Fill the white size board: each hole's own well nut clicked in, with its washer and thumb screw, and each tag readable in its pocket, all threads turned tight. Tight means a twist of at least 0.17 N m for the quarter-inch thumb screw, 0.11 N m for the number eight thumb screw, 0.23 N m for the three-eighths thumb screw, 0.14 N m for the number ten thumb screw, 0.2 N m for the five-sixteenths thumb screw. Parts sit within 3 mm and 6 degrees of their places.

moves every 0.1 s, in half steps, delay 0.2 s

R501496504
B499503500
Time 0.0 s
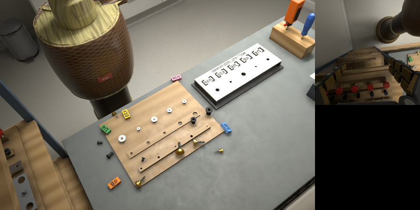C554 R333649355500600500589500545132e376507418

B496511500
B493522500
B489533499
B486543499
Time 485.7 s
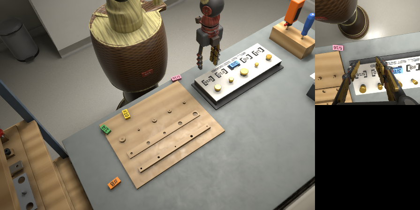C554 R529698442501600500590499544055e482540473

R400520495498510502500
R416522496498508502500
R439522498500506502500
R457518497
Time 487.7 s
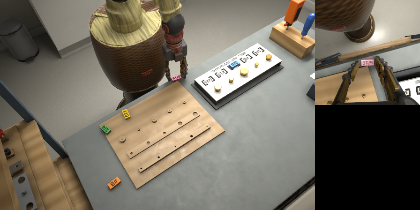C554 R498712439500600500594500533055e475543464

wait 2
R498498500500500500460
R498498500500500500460
R498498500500500500460
hold
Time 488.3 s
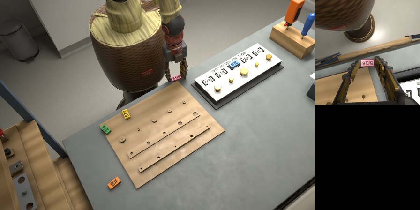C554 R498713439500600500594500533055e476544463

R496496503500500500460
R496496503500500500490
R498496500500500500490
R498498500500500500490
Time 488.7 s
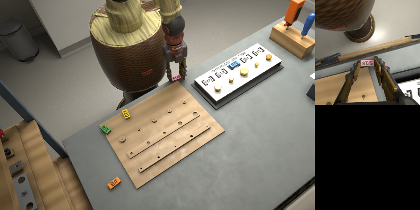C554 R498713439500600500594500533043e476544463

hold
hold
hold
hold
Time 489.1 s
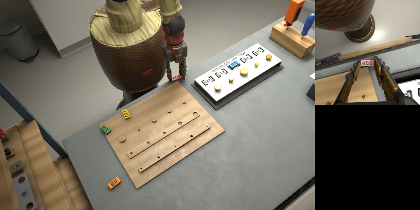C554 R498713440500600500594500534043e476545463

hold
R498492500
R498488500
R498482500
R498478500
R504474497
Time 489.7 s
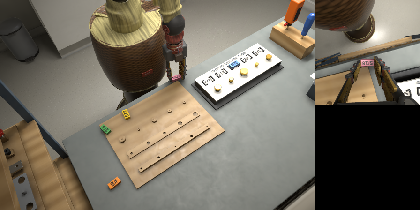C554 R498712439500600500594500534043e476544463

R510470496498498500500
R523466490496496501500
R534464486492492499500
R551462479490490500500
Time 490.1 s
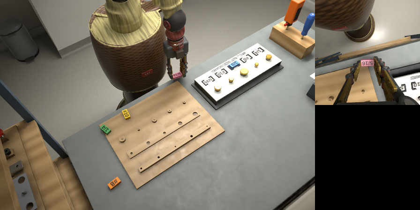C554 R499707439500600499594500534043e473541467

R563462475488488500500
R576460469486486500500
R581462466484484499500
R577470466484484499500
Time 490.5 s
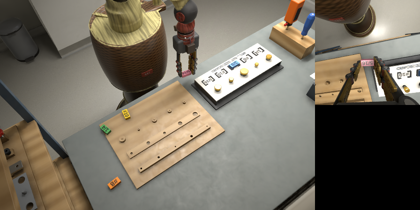C554 R511700435500600492591504541043e473539472

R568480470486486498500
R553492477489490498500
R542498483491492497500
R527506489494494499500
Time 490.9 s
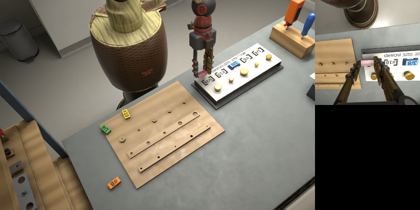C554 R526695428501598482587508549043e477539474

R513508496
R502510500
R498506500
hold
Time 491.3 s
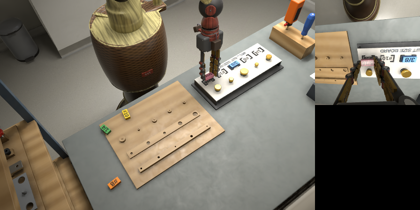C554 R532697426502598478585510552043e481542473

hold
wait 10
R498500500498498500500
R498504500
R498508500
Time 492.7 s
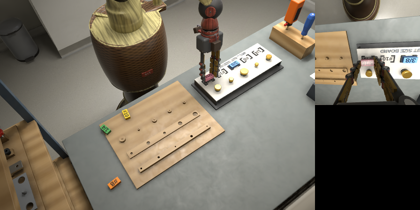C554 R532698426502598478585510552043e482543473

R498510500500498498500
R498508500
R498504500
R498500502
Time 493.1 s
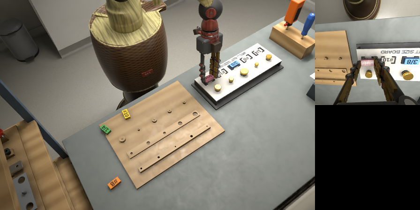C554 R532700426502597478584510553043e483544472

R497498505
R497498507
R499496506
R499498506504500499500
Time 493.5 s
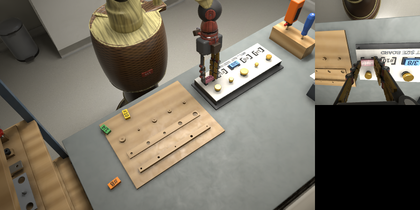C554 R532701426503597478584510553043e484544472

R499498504508500501500
R498500502514500502500
R498502500519500503500
R498502498523500502500
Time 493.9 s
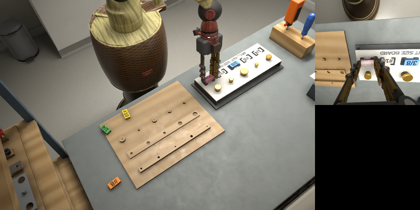C554 R532701427503598480584509553043e484544471

R498502498523500502500
R498502500518500501500
R498502500512500500500
R498502500
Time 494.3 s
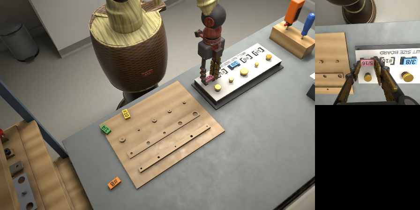C554 R532701426500600494584503554043e486544465

hold
R498500500
hold
hold
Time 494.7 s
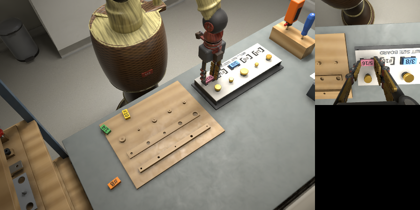C554 R532702425500600499584501554043e487545463

hold
R498498500500500500510
R498498500500500500509
hold
hold
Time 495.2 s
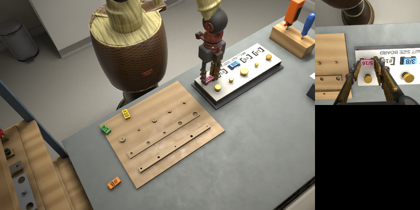C554 R532702425500600499584501554043e487545462

R496496501
hold
hold
hold
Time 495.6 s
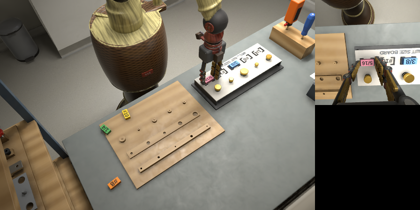C554 R532702425500600499584501554052e487545462

R498494500
R498492500
R498488500
R496484501500500498481
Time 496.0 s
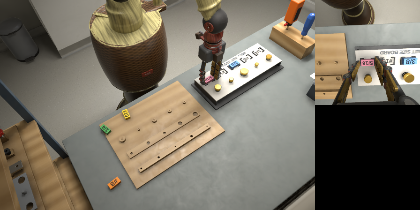C554 R532702425500600499584501554052e487545462

R492480499
R481480497
R466484492500502500500
R451486484
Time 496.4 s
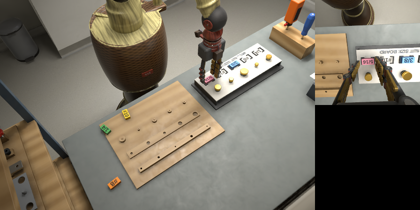C554 R531699425501600499584500554051e485544463

R433488477500504502500
R416492472500504502500
R403498468500504502500
R397500465500504502500
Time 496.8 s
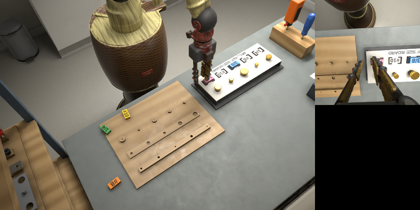C554 R521697421500600500585500553033e480541463

R394502463500506502500
R392504464498506502500
R393506466498506502500
R392506464499504504500
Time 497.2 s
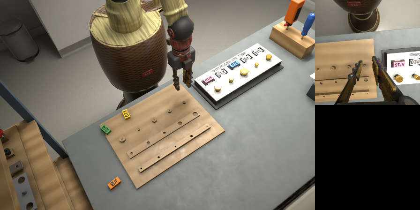C554 R501698413500600500587500550033e470540460

R392504464499504504500
R392506464499506504500
R392506464
R392506464498504502500
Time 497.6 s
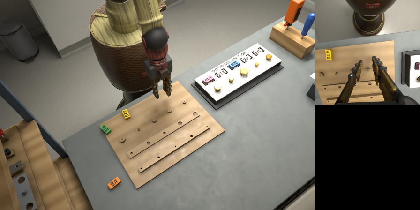C554 R480699405500600500588500547033e461540456

R395504465498504502500
R401506466499506504500
R414508470
R429512476501504504500
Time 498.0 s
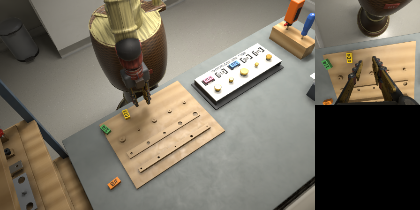C554 R459701398500600500590500544033e452541451

R449512484
R466510490
R481508495
R492506499498500502500
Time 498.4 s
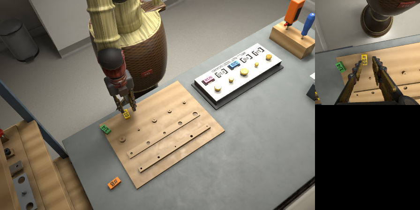C554 R445704393499600500591501542033e445544446

hold
hold
hold
hold
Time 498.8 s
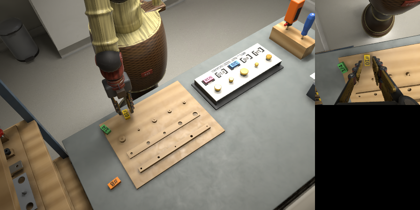C554 R444705392498600500591502542033e444545444

hold
hold
R500498502
R503498504
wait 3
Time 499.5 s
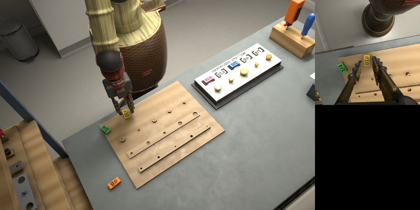C554 R444705392497600500591502542033e444545444

R500498502
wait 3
R498500502498500498500
R496504503
R496510503498502498500
R496516501497502496500
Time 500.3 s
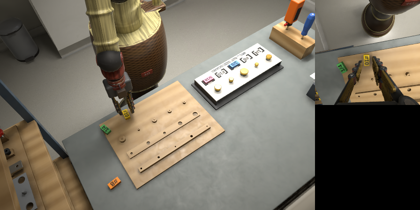C554 R444706392498600499591502542033e444545444

R496518501495500497500
R496516503
R498512502498500498500
R501508504
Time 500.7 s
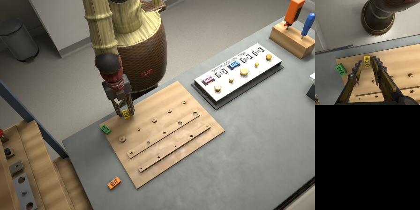C554 R443709392500600497591501541033e443547442

R500502502
hold
R500498502500500500467
hold
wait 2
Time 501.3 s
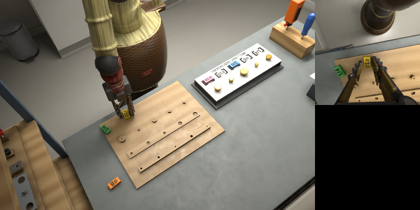C554 R443711392500600497591501541033e443548441

hold
hold
hold
hold
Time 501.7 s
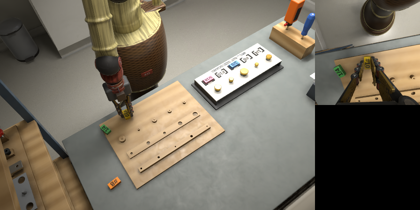C554 R443711392500600497591501541021e443548440

hold
hold
R498492502
R498488502
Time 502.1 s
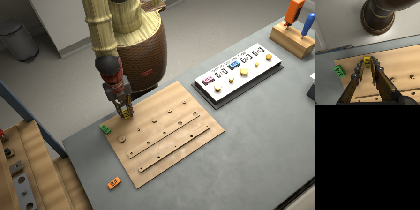C554 R443711392500600497591501541021e443548440

R500482502
R502478502
R507474505498502500500
R516474509500506502500
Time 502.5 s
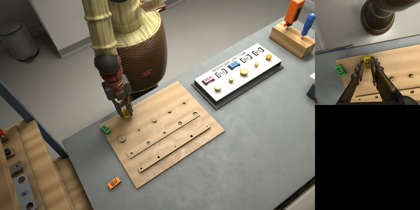C554 R443709392501600497591501541021e443547442

R531476515500512502500
R548478518498518502500
R567480525496526503500
R583482534498532502500
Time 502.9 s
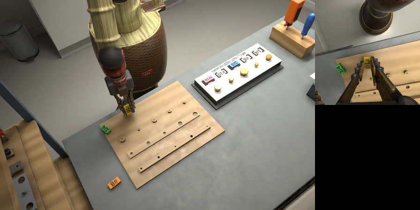C554 R447705394499600496593502535021e445544446

R594482539498536502500
R600482542499540504500
R604480541499542504500
R604480541498542502500
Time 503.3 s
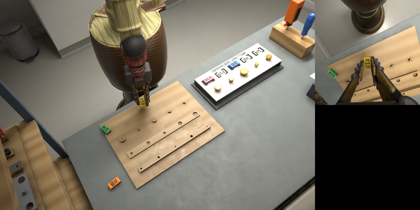C554 R464702400495600495599506514021e453541453

R604480541498540502500
R603482543500540502500
R604482541501542504500
R602482541503542504500
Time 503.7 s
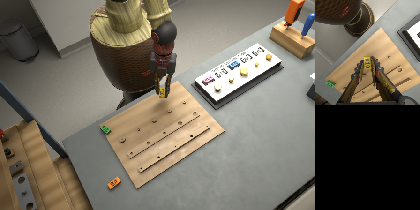C554 R486698409489599495598510485021e464540460

R604482541503542504500
R602482541502542502500
R604484541502542502500
R604486541502542502500
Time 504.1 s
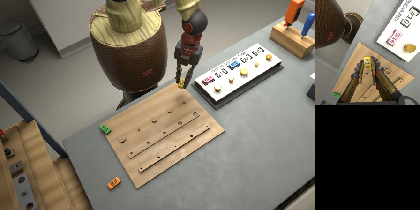C554 R507695417485599498590513457021e474541464

R604490541503542504500
R602494541505542503500
R596498538505538503500
R585504534504534501500
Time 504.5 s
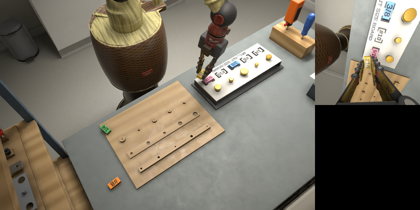C554 R528693426482598504573516434021e485544465

R568508527502528500500
R550512522502522500500
R531514515502514500500
R517514507502508500500
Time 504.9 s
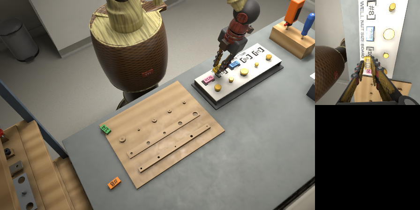C554 R544694432481598509557519420021e495549465

R507512503
R500508502
hold
hold
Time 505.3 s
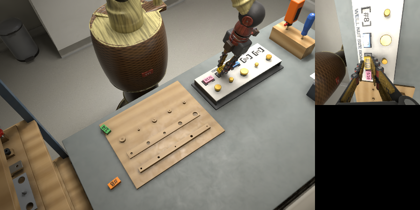C554 R548697434481598511552520417021e500552464

hold
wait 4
R496496499
hold
hold
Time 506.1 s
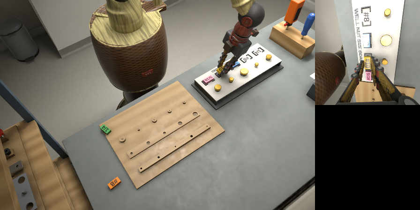C554 R548698434481598511552520417021e500553464

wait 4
R496500503
R496506503
R497510505
R497512505500502500500
